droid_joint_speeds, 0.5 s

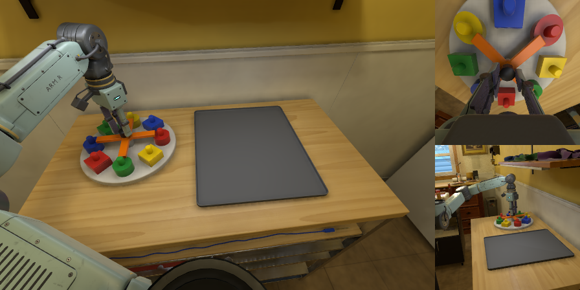R joints -69 103 78 87 -102 -102 20, 724 220 959, 0 0 -100, -65 -76 0, 30. Torso joints 616. Base. Head -7 45. Camera 236 -10 1347, 70 -9 -71, -13 -99 0

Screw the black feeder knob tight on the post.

[-0.01, 0.03, 0.03, 0.00, -0.03, 0.03, 2.03, 0.82, -0.002, 0.000, 0.000, 0.000, 0.00, 0.00]
